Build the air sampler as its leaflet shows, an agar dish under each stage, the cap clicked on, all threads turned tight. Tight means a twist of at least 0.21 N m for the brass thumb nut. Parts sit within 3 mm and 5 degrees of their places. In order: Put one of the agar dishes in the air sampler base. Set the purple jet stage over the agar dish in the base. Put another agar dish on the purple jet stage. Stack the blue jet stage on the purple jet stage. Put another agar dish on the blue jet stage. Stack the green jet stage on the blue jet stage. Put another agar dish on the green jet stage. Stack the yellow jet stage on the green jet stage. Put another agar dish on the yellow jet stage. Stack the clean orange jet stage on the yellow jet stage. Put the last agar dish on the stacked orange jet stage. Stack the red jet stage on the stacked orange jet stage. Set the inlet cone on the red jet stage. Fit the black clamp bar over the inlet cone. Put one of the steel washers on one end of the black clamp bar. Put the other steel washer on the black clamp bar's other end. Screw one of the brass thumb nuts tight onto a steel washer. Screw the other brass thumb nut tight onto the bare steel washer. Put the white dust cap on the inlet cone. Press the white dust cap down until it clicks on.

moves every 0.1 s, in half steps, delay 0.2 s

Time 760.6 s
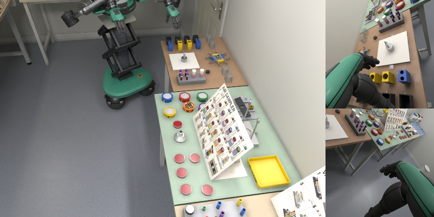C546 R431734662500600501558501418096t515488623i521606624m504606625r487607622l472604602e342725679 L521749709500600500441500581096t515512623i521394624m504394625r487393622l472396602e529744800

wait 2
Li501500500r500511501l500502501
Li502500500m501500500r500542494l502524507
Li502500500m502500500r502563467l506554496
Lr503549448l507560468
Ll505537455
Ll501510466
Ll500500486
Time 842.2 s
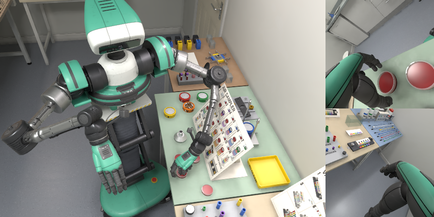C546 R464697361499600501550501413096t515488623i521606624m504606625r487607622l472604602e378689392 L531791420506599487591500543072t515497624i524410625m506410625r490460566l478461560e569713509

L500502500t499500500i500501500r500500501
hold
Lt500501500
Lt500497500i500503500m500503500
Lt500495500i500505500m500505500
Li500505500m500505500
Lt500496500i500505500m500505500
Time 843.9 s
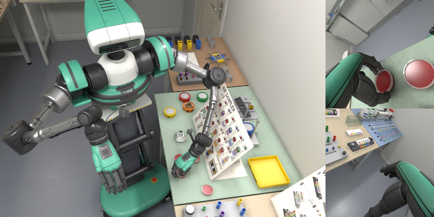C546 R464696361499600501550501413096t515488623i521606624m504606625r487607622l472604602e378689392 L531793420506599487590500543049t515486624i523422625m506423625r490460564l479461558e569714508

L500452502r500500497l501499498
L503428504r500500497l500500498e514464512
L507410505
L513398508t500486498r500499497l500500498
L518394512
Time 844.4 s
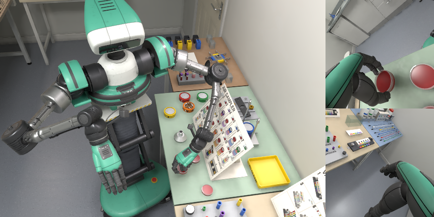C546 R464696361499600501550501413096t515488623i521606624m504606625r487607622l472604602e378689392 L531781420506599487590500543048t515486625i524422625m506423625r490460560l479461554e571709510

L524394515
L529396520r499499499l500499499
L538400525
L547404530
L553410535t501486498r500498499l500499499
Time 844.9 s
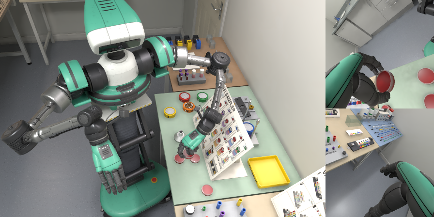C546 R464697361499600501550501413096t515488623i521606624m504606625r487607622l472604602e378689392 L537753425506599487590500543048t514486625i524422625m506423625r490459557l479460552e574699518

L560418540
L569428545
L576434548
L580444553
L585452555
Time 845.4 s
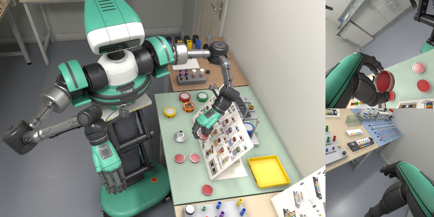C546 R464696361499600501550501413096t515488623i521606624m504606625r487607622l472604602e378689392 L551732434506599487590500543048t514486624i524422625m506423625r490457556l478459551e573691530

L587460556
L589468558
L591476560
L591482560
L594488561
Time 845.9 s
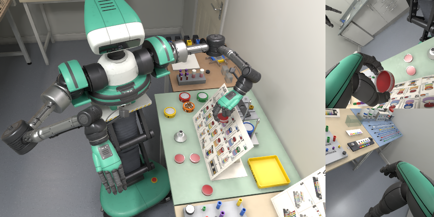C546 R464696362499600501550501413096t515488623i521606624m504606625r487607622l472604602e378689392 L576719451506599487591500542048t514486624i524422625m506423625r490457556l478459551e570686541

L594494561
L594500561t502486498
L594506561
L589522560
L585540557
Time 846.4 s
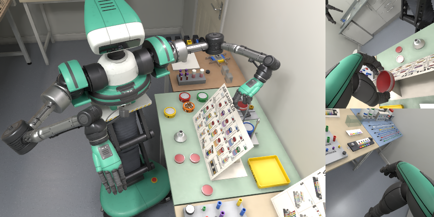C546 R464696362499600501550501413096t515488623i521606624m504606625r487607622l472604602e378689392 L600716468505599486591501542048t515486624i524422625m506423625r490457556l478459551e570685543

L576562548
L562580540e509508479
L547596530
L533602521
L518610514
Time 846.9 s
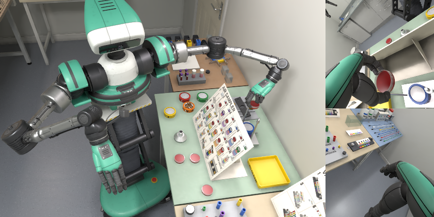C546 R464696362499600501550501413096t515488623i521606624m504606625r487607622l472604602e378688392 L620731482505599487590501543048t515486624i524422625m506423625r490457556l478459551e571687538

L509610507
L505602503
L502590502
L500570500
L498550500
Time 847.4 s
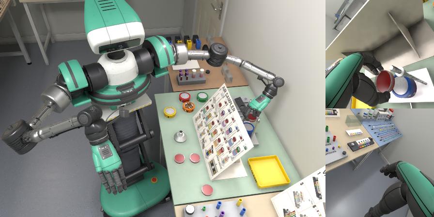C546 R464696362499600501550501413096t515488623i521606624m504606625r487607622l472604602e378688392 L624759484506599487591500543048t515486624i524422625m506423625r490457556l478459551e572694532

L498524500
L500506500
hold
hold
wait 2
L500516498
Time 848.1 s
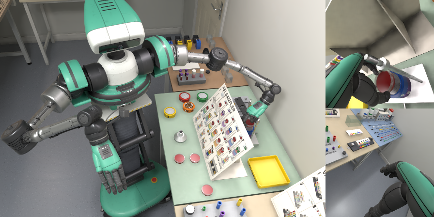C546 R464696362499600501550501413096t515488623i521606624m504606625r487607622l472604602e378688392 L624769484506599487591500542048t515486624i524422625m506423625r490457556l478459551e573699528

L500532498
L500532498
L502522500
L500514500
L498510500
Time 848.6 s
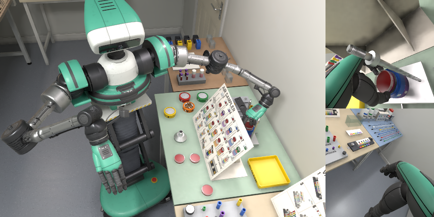C546 R464696362499600501550501413096t515488623i521606624m504606625r487607622l472604602e378688392 L624774484506599487590500543048t515486624i524422625m506423625r490457556l478459551e572701525

hold
L500502500
hold
hold
L500500500t500490499i499506500m500505499
Lt500497500i500502500m500502500
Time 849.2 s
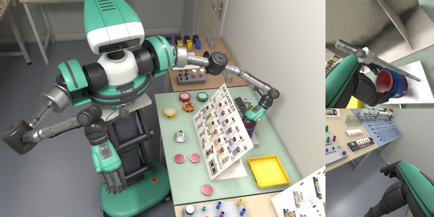C546 R464696361499600501550501413096t515488623i521606624m504606625r487607622l472604602e378688392 L624776484506599487590500543048t515486624i524422625m506423625r490457556l478459551e572703524

L500498500t500501500i500499500m500499500
L500494500t500501500e503490504
L500476500t500501500i500498500m500498500
L502454500t500502500i500497500m500497500
L500430500t500505500i500494500m500493500r500501501l500501501
L498414500t500510500i500490500m500489500r500500503l501502503
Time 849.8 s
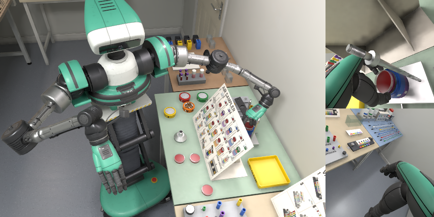C546 R464697361499600501550501413096t515488623i521606624m504606625r487607622l472604602e378689392 L624774484506599488590500543052t515488624i524420625m506422626r490457556l478459551e573701525

L498400502t500514500i500486500m500485500r500501504l501502505
L500396502t500510500r500502507
L497394505
L491394509i499498500r500501505l500500502
L487396520r500500502
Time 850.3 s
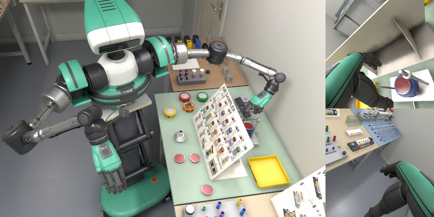C546 R464696362499600501550501413096t515488623i521606624m504606625r487607622l472604602e378688392 L624747484506599487590500543084t515503625i524404626m507404626r490459562l479461556e572692533

L478402529500502500500r500500502l500500502
L468412545
L458426559500504502500l501500502
L448450572500504502500
L441474581500504502500e451482584
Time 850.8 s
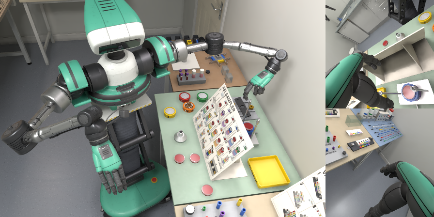C546 R464697361499600501550501413096t515488623i521606624m504606625r487607622l472604602e378689392 L618721493507599487591499542085t515503625i523403626m506404626r490460566l478461558e569685544

L438490586500504502500
L438502586500504502500
L438512586500504502500
L438518586498504502500
L438526586498504502500
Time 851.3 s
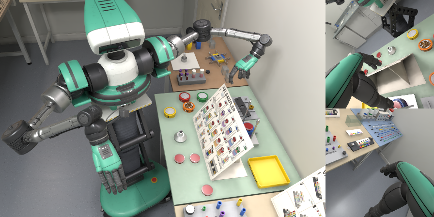C546 R464696362499600501550501413096t515488623i521606624m504606625r487607622l472604602e378689392 L603716512507599488592499538085t515503625i523403626m506404626r490460566l479461559e555680565

L439532583500504502500e422476550
L443542581500504502500e431478538
L444550577500504502500
L449560570500504502500
L454570563
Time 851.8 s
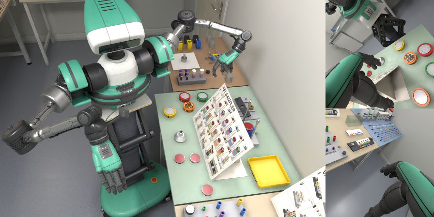C546 R464696362499600501550501413096t515488623i521606624m504606625r487607622l472604602e378688392 L585725537506599487594499535085t515503625i523403626m506404626r490460566l479461559e535675580

L460578556500502502500
L465586550500502500500
L469592541500502500500
L477596534500502500500
L483598525500502500500
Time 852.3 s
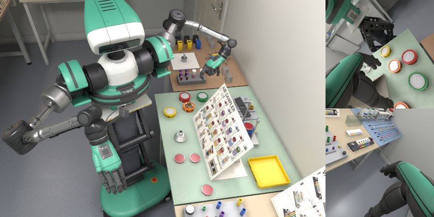C546 R464696362499600501550501413096t515488623i521606624m504606625r487607622l472604602e378689392 L574747553505599487595500533085t515503625i523403626m506404626r490460566l479461559e521677585

L486600518
L492594513
L495582509
L497564505
L498546500
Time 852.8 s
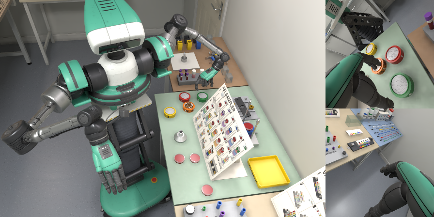C546 R464696362499600501550501413096t515488623i521606624m504606625r487607622l472604602e378689392 L570773558504599487595500531085t515503625i523403626m506404626r490460566l479461559e523684585

L500524500
L500506500
hold
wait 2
L502518502
L503536504
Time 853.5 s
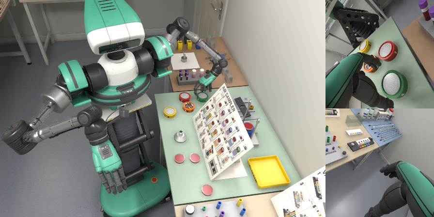C546 R464696362499600501550501413096t515488623i521606624m504606625r487607622l472604602e378689392 L570781558505599487595500531085t515503625i523403626m506404626r490460566l479461559e526687584

L502544502
L502542500
L500532500
L498520500
L498510500
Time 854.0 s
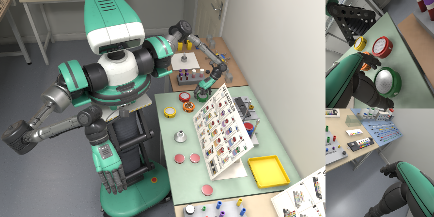C546 R464696362499600501550501413096t515488623i521606624m504606625r487607622l472604602e378689392 L570789559504599487595500531085t515503625i523403626m506404626r490460566l479461559e530691583

L500502500
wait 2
Lt500496500i500504500m500504500
hold
Lt500496500i500504500m500504500
Lt500496500i500504500m500505500
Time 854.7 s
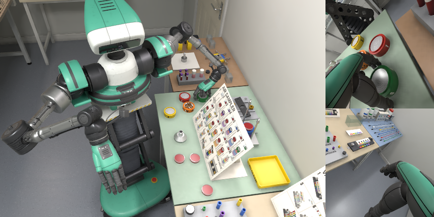C546 R464696362499600501550501413096t515488623i521606624m504606625r487607622l472604602e378689392 L570793559505599487595500531083t515502625i523404626m506404626r490460566l479461559e531693582

Lt500496500
Lt500496500i500504500m500505500
Lt500501500i500504500m500505500
Lt500501500i500499500m500500499
Lt500494500i501500500m500501499r500500499
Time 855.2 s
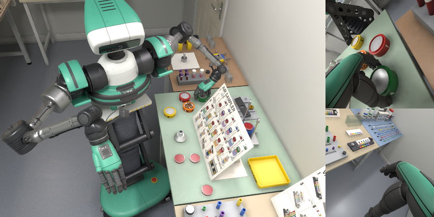C546 R464696362499600501550501413096t515488623i521606624m504606625r487607622l472604602e378689392 L570793559505599487595500531071t515496625i523411626m506412626r490460566l479461559e531693582

Lt500487500i500503500m500503499r500500497l500500498
Lt500486500i500506500m500506500
Lm500507499r500500497l501500497
L500488500t501487500i499507500m500509499r500500497
L500466500r500500497l501499497
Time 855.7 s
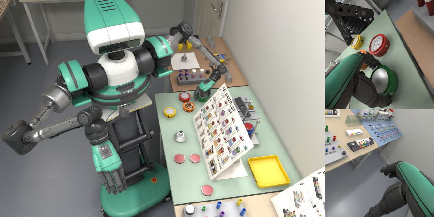C546 R464696362499600501550501413096t515488623i521606624m504606625r487607622l472604602e378689392 L570793559505599487595500531068t515495625i524411626m506412625r490460564l479461558e531693582

L500440500r500500497
L500418500t500487500m500507500r500500497l500500498e466470515
L498402500r500500497l500500498
L500394500
L500392498
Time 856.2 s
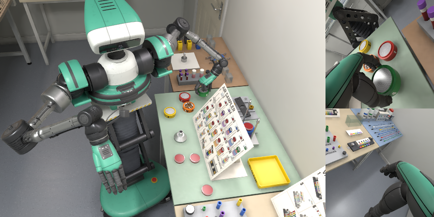C546 R465696362499600501550501413096t515488623i521606624m504606625r487607622l472604602e378688392 L570781559505599487595500531067t516495625i524412625m506414625r490460560l479460554e526688584

L500390498m500505499r499499499l500499499
L501390496
L505390493e485454496
L510392486r500499499l500499499e497448490
L519396475e507458489
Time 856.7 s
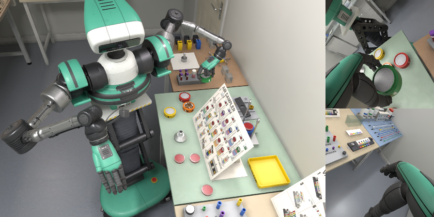C546 R464696362499600501550501413096t515488623i521606624m504606625r487607622l472604602e378688392 L570749558505599487595499531067t515495625i524412625m506415625r490459557l479459552e517677587

L531402459500498502500e524468486
L541414446500496502500r500498499
L549432432
L555450421498496500500
L560466415
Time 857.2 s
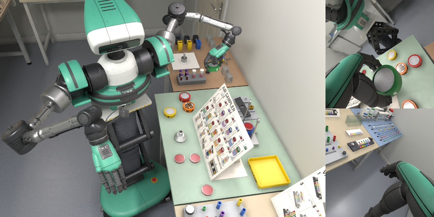C546 R464696362499600501550501413096t515488623i521606624m504606625r487607622l472604602e378689392 L577723549505599488594500533067t515495625i524412625m506415625r490458556l478458551e521667583

L564478412500496500500
L564490410500494498500
L564498410
L564500412500496498500
L566500410500496498500
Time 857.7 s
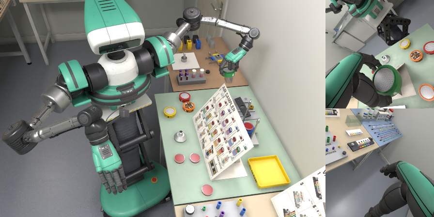C546 R464696362499600501550501413096t515488623i521606624m504606625r487607622l472604602e378689392 L592716528505599487593500536067t515495625i524412625m506415625r490457556l478458551e541668575

L566500410500494498500
L566500410
L566506410500496498500
L564518412500496498500
L555540421500496498500
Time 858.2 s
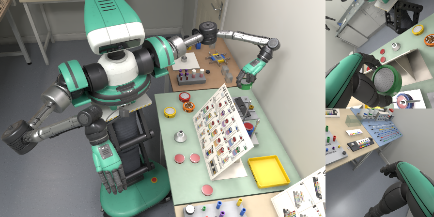C546 R464696362499600501550501413096t515488623i521606624m504606625r487607622l472604602e378689392 L612716501505599487592501540067t515495625i524412625m506415625r490457556l478458551e562678556

L544568437
L531590459499498496500
L516602482
L506608497
L502610502
